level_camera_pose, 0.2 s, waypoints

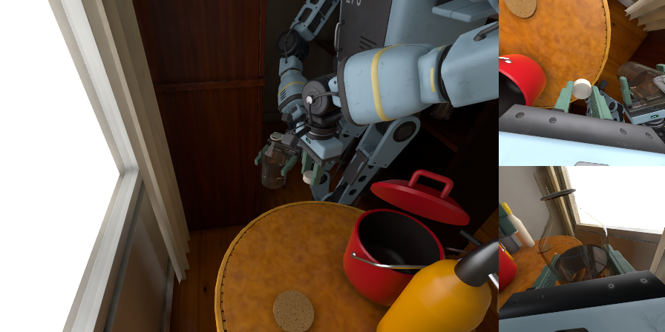R 65 488 601, -55 14 -82, -83 0 56, 79. L 150 418 480, 1 100 1, -37 -1 93, 32. Camera 1259, 0 63 78, 100 0 0
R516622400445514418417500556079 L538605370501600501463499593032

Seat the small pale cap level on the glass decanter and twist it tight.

R516621400445514418417500556069 L536592371501600501460499592000
